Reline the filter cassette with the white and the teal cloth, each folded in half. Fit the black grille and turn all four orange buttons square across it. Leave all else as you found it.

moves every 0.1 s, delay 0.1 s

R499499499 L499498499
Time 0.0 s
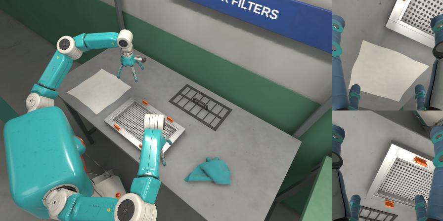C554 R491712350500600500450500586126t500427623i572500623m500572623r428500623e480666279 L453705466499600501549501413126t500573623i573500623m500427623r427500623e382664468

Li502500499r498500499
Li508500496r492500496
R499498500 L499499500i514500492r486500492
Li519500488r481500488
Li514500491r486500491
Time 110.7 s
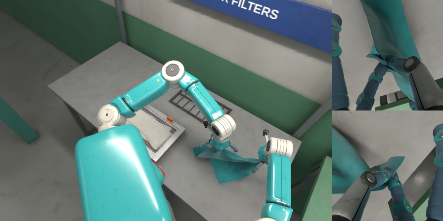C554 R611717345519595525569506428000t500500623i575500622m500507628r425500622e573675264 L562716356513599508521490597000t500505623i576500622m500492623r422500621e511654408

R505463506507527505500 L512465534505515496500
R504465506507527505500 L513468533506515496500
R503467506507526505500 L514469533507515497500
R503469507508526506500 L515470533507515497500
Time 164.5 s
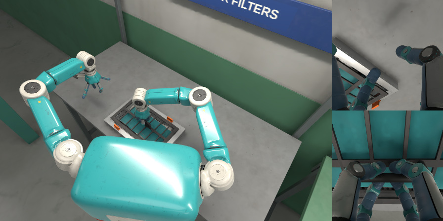C554 R471744411498600506508506401012t500487623i512500623m500512623r487500623e540673389 L404725454500600500423500564034t500524623i594500611m500476623r408500612e366666392

R503498496i497500498m500497499
R502500499498500499500
R500501500496499499500
R500501500496500499500i499500499m500498499
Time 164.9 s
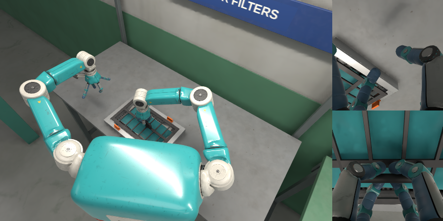C554 R472745411498600505508505400011t500488623i511500623m500512623r488500623e541674389 L404725454500600500423500564034t500524623i594500611m500476623r408500612e366666392

R499500500497500499500
R498499499498500499500m500499499
R497498498i499500499
R497498497
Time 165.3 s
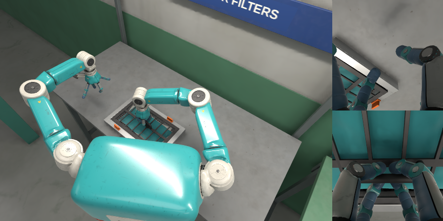C554 R471746411500600500509500400011t500488623i512500623m500512623r488500623e539675389 L404725454500600500423500564034t500524623i594500611m500476623r408500612e366666392

R497499497i499500500m500499500r503500499
R498501498t500501500i499500500
R499502499i499500500
Rr502500499
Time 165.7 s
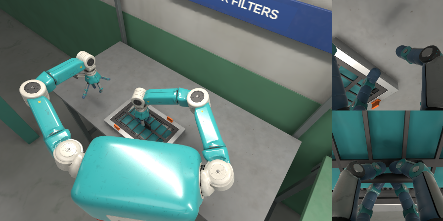C554 R470747411500600500508500400011t500488623i512500623m500512623r489500623e538676389 L404725454500600500423500564034t500524623i594500611m500476623r408500612e366666392

Rm500501500
hold
Rr500500499
Rt500496500i505500500m500506501r494500500
Rt500486499i515500500m500514500r484500500
Rt500475499i523500500m500521500r475500500
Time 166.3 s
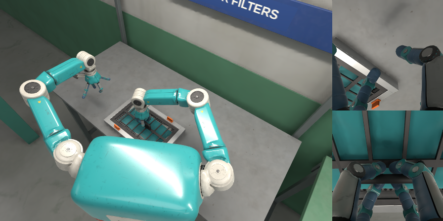C554 R470747411500600500508500400013t500487623i513500623m500513623r489500622e538676389 L404725454500600500423500564034t500524623i594500611m500476623r408500612e366666392

R500499499t500473500i527500500m500526500r472500501
Rt500474500i528500500m500528500r472500501
Rt500476500i528500500m500528500r472500500
Rt500475500i528500500m500528500r472500500
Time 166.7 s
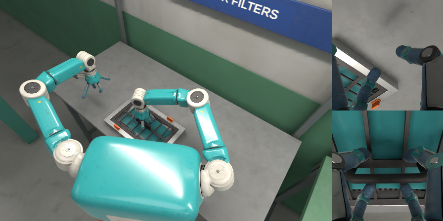C554 R470747410500600500509500400069t500457623i540500623m500539624r460500623e538676389 L404725454500600500423500564034t500524623i594500611m500476623r408500612e366666392

Rt500484500i521500499m500521499r479500499
Rt500489500i512500499r488500499
hold
hold
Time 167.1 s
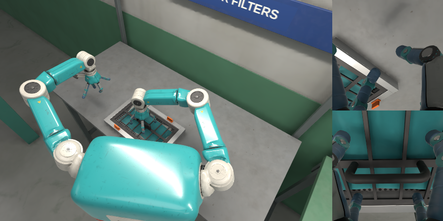C554 R470747410500600500509500400121t500433623i568500623m500567623r432500623e538676389 L404725454500600500423500564034t500524623i594500611m500476623r408500612e366666392

hold
hold
hold
R500496499
R500487499
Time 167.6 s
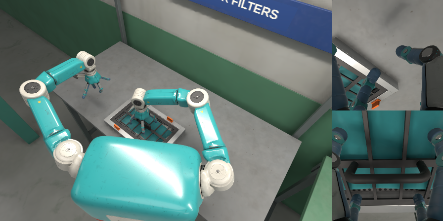C554 R470747410500600500509500400125t500430623i569500623m500569623r431500623e538676389 L404725454500600500423500564034t500524623i594500611m500476623r408500612e366666392

R500475499
R500464499
R500459499
R500465499
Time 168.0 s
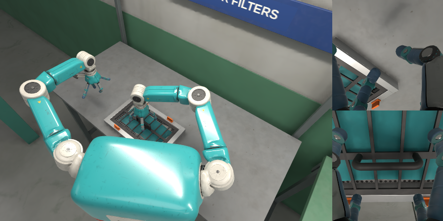C554 R470738410500600500508500400125t500430623i569500623m500569623r431500623e538671389 L404725454500600500423500564034t500524623i594500611m500476623r408500612e366666392

R500475499
R500487499
hold
hold
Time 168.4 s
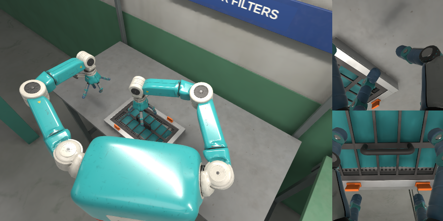C554 R470727410500600500509500400125t500430623i569500623m500569623r431500623e539665388 L404725454500600500423500564034t500524623i594500611m500476623r408500612e366666392

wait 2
R500498499 B496500494
B485500481
B476500468
R500497495 L501496496 B475500465
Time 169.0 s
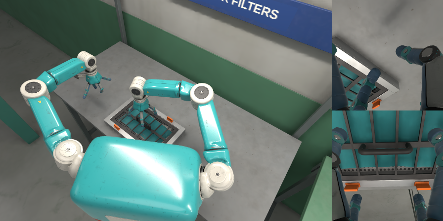C554 R472728409500600499506499400125t500430623i569500623m500569623r431500623e540665384 L406726454500600499424500566034t500524623i594500611m500476623r408500612e367666391

B483498472
L501501503
L500501503
hold
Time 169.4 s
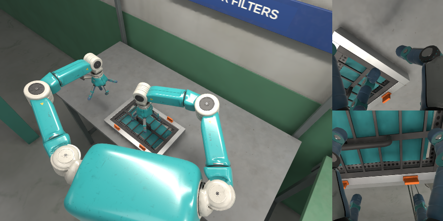C554 R477727401500600500500500400125t500430623i569500623m500569623r431500623e543665373 L415725450500600500429500570034t500524623i594500611m500476623r408500612e371666392

hold
hold
hold
hold
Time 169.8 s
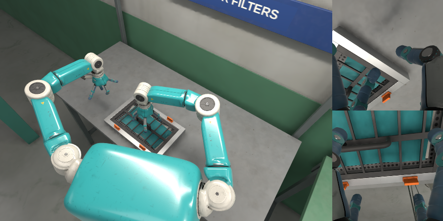C554 R477727400500600500499500400125t500430623i569500623m500569623r431500623e543665372 L415725450500600500429500571034t500524623i594500611m500476623r408500612e371666392

hold
hold
R509500501500504500500 L511500500 B500500500
R519502504500508500500 L523503501500499500500
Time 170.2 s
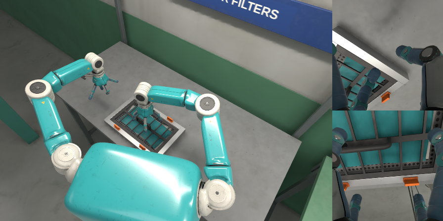C554 R477727401500600500499500400125t500430623i569500623m500569623r431500623e543665372 L415725451500600500429500571034t500524623i594500611m500476623r408500612e372666392

R530504507500512500500 L536505502500498500500
R535505508500515500500 L543505503500498500500
R538506508500517500500 L546506503501498500500
R539506508500517500500 L547507503501498500500
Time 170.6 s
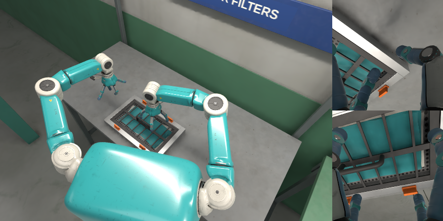C554 R490729405500600500479500402125t500430623i569500623m500569623r431500623e556666372 L431728452500600500428500569034t500524623i594500611m500476623r408500612e384668399

R539506508500516500500 L548507503500498500500
R538505508500516500500 L548507503500498500500
R539506508500517500500 L548507503500498500500
R539506509500517499500 L547507503501497500500
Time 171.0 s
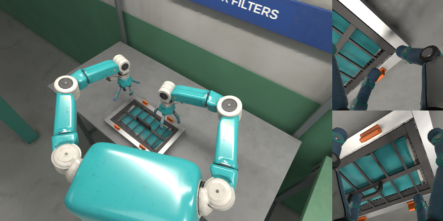C554 R505732408499600500459500409125t500430623i569500623m500569623r431500623e566666370 L450731454500600500426500567034t500524623i594500611m500476623r408500612e397671403

R537508508500516499500 L545509503
R532511507500514500500 L540512502500498499500
R520515504500508500500 L524516501
R507517501500503500500 L508517500
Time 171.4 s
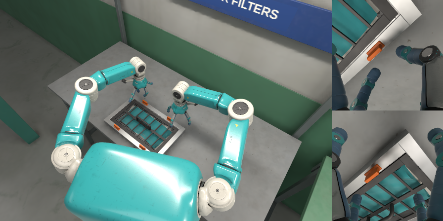C554 R521737412500600500438500421125t500430623i569500623m500569623r431500623e576668367 L469736455500600500423500564034t500524623i594500611m500476623r408500612e416675405

R499511500 L500511500501500500500
R499503499 L499503499
hold
hold
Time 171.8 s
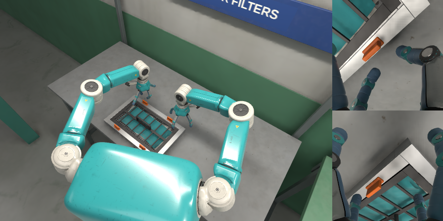C554 R523742412500600500436500423125t500430623i569500623m500569623r431500623e577671367 L471741455500600500423500564034t500524623i594500611m500476623r408500612e419678405

hold
hold
R498504497 L500505498
R497510495 L500511497
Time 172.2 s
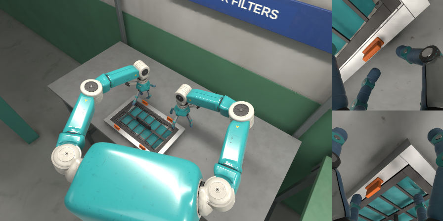C554 R523742412500600500436500423125t500430623i569500623m500569623r431500623e577671367 L471741455500600500423500564034t500524623i594500611m500476623r408500612e419678405

R498513496 L500514497
R499512498 L500512498
R498509497 L498509497
R496504495 L496504495
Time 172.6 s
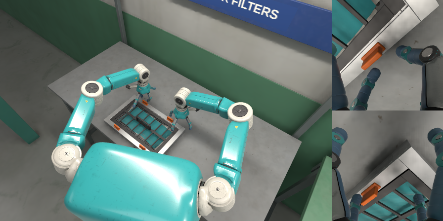C554 R522747411500600500436500423125t500430623i569500623m500569623r431500623e577674367 L471747454500600500423500564034t500524623i594500611m500476623r408500612e418681405

R493501493 L495500492
R491499492 L494499490
R491498490 L493499489
R492498489 L491499490
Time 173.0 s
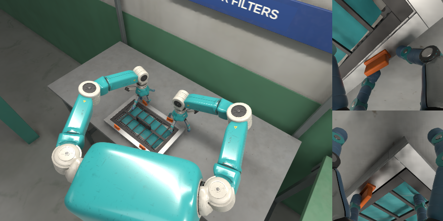C554 R520749409500600500436500423125t500430623i569500623m500569623r431500623e576674368 L470749452500600500423500564034t500524623i594500611m500476623r408500612e414681405

R495499488 L490498492
R498499488 L489498494
R502499488r501500501 L488499498
R504498488 L489499501
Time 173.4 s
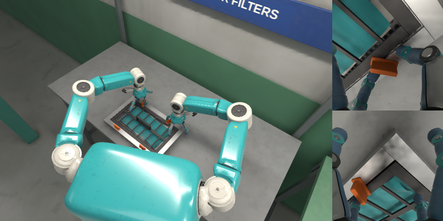C554 R518749404500600500436500423125t500430623i569500623m500569623r430500622e577673367 L465749449500600500423500564035t500524623i594500611m500475623r408500612e407680405

L493498502
Rr503500501 L498498500m500502500
R497496501r505500502 L502496497
R494491503r506500502 L505491494
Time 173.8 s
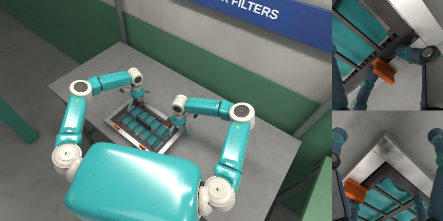C554 R519749402500600500436500423125t500430623i569500623m500569623r427500622e579673367 L463749449500600500423500564037t500524623i594500611m500474624r408500612e406680405

R494480501r505500502 L503479493m500503499
R494471495r501500500 L497471492m500501500
R484476481501500500500r499500499 L485476480
R472488467 L474487465m500499500e461484492
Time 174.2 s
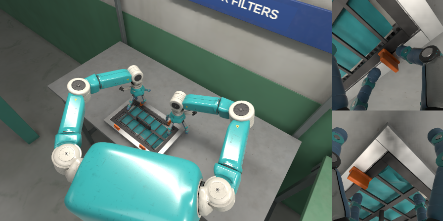C554 R516741402500600500436500423125t500430623i569500623m500569623r433500624e577669367 L463741447500600500423500564034t500524623i594500611m500477623r408500612e404675405

R464495461 L468495458e455486488
R464497460 L467498457499500500500e456488485
R465498460 L467499457
R465499460e471491506 L468499457
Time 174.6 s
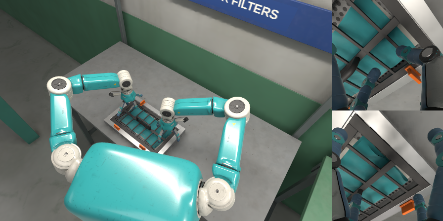C554 R503738386500600500436500423125t500430623i569500623m500569623r431500623e570665368 L451738431500600501423499564034t500524623i594500611m500476623r408500612e386669400

R465499459e467494506 L468499457
R465500459e465496505 L468500458
R467504461e464501505 L469504459
R470510465e464505504 L471510463
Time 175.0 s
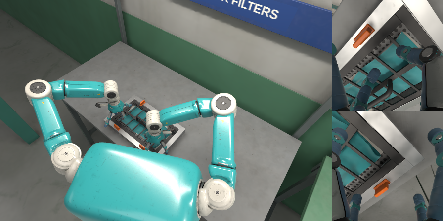C554 R488739369500600500436500423125t500430623i569500623m500569623r431500623e557662371 L436739413500600501423500564034t500524623i594500611m500476623r408500612e369666391

R481518479 L482519477
R493525492 L494525491
R501518501 L502518500
R504508504 L504508504
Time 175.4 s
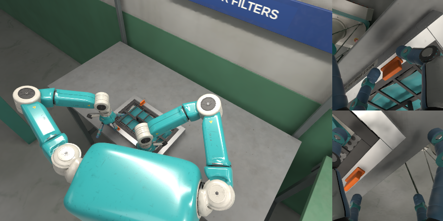C554 R479746359500600500436500423125t500430623i569500623m500569623r431500623e545666373 L428746403500600500423500564034t500524623i594500611m500476623r408500612e361668385

R505501507 L506501505
R506499509 L509499506
R507499510 L509498509
R508499509 L507498510
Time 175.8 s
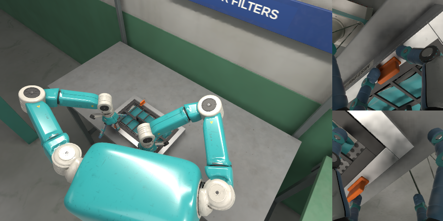C554 R481749362500600500436500423125t500430623i569500623m500569623r431500623e548668373 L431749405500600500423500564034t500524623i594500611m500476623r408500612e364670388

R510499506 L505498511
R512499503 L502498511
R512499500 L499499511m500501500
R510499498r500500501 L496499510
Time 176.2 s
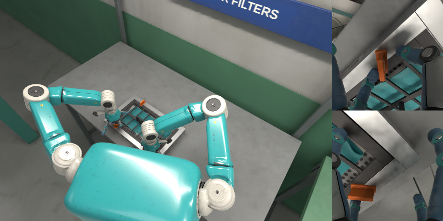C554 R485749365500600500436500423125t500430623i569500623m500569623r430500623e552668373 L433749409500600500423500564035t500524623i594500611m500475623r408500612e367671390

R506499497 L496499506
R502498499 L498498501
R497496501r503500501 L503496496m500502499
R494491504r504500501 L506492494
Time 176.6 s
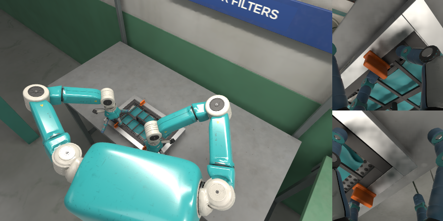C554 R488749365500600500436500423125t500430623i569500623m500569623r428500623e555667372 L432749412500600500423500564036t500524623i594500611m500475624r408500612e366671390

R495483503 L505483496
R500475500r501500500 L501475499
R511469501 L495469505
R522467503r499500500 L489467512m500500501e492484490
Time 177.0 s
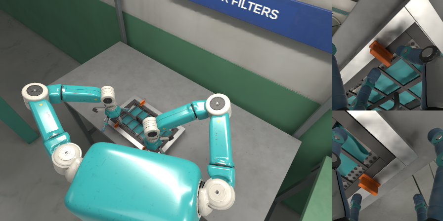C554 R487742366500600500436500423125t500430623i569500623m500569623r431500623e555664372 L433742411500600500423500564034t500524623i594500611m500477623r408500612e367668390

R534475506 L483474521e493488491
R542485507 L478484527
R547490508 L476489530
R547490508 L476490530
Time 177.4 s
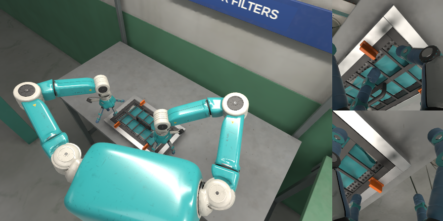C554 R500732369500600500436500423125t500430623i569500623m500569623r430500623e570658366 L427732420500600500423500564034t500524623i594500611m500476624r408500612e364663386

R547490508 L477490529
R547490508 L477490529
R547490508 L477490529
R544490508 L478490527501500500500
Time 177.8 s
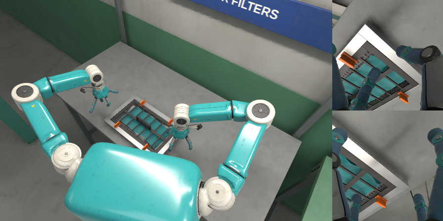C554 R523728373499600500436500423125t500430623i569500623m500569623r430500623e594657353 L415728435500600500423500564034t500524623i594500611m500477624r408500612e363664385

R535492506e522497477 L482492521
R524494504 L487494515
R512496502 L493497508
L498498502
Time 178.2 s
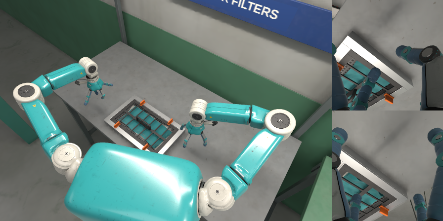C554 R536725376500600500436500423125t500430623i569500623m500569623r430500623e601656345 L409725443500600500423500564034t500524623i594500611m500477624r408500612e363665386

hold
hold
hold
hold
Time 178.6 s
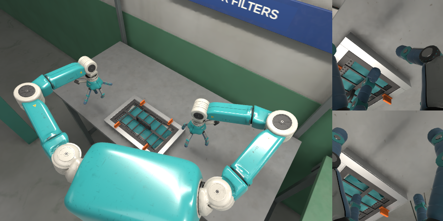C554 R537725376500600500436500423125t500430623i569500623m500569623r430500623e601656345 L408725444500600500423500564034t500524623i594500611m500477624r408500612e364665386

hold
hold
hold
hold
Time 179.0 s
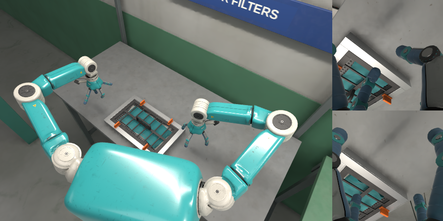C554 R537725376500600500436500423125t500430623i569500623m500569623r430500623e601656345 L408725444500600500423500564034t500524623i594500611m500477624r408500612e364665386

hold
hold
hold
hold
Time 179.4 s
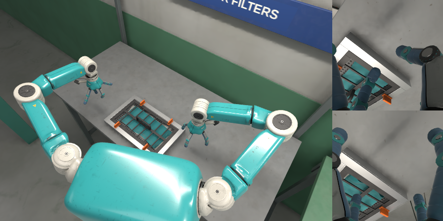C554 R537725376500600500436500423125t500430623i569500623m500569623r430500623e601656345 L408725444500600500423500564034t500524623i594500611m500477624r408500612e364665386

hold
hold
hold
hold
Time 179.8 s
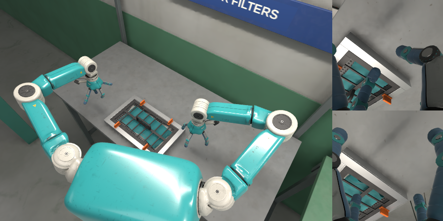C554 R537725376500600500436500423125t500430623i569500623m500569623r430500623e601656345 L408725444500600500423500564034t500524623i594500611m500477624r408500612e364665386

done
